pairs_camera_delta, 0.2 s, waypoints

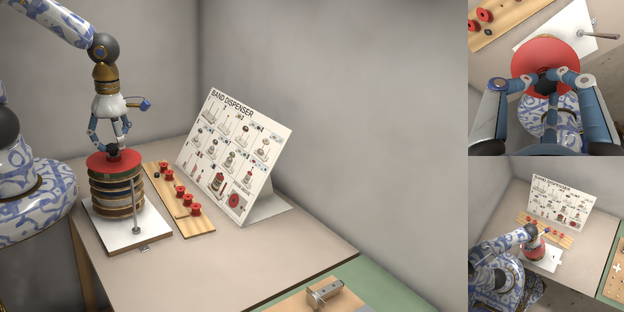R -317 -27 1038, -4 89 45, -49 38 -78, 31, tips 0 -23 144, 21 -3 142, -12 24 143. Base. Camera 676, 4 -89 -46

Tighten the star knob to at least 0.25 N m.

position x=-3 y=-2 z=+0 rotation rx=+0.0 ry=+0.8 rz=+0.5 grip=-13 thumb thumb_x=+0 thumb_y=+1 thumb_z=+0 index index_x=-3 index_y=+2 index_z=+0 middle middle_x=+1 middle_y=-3 middle_z=-1
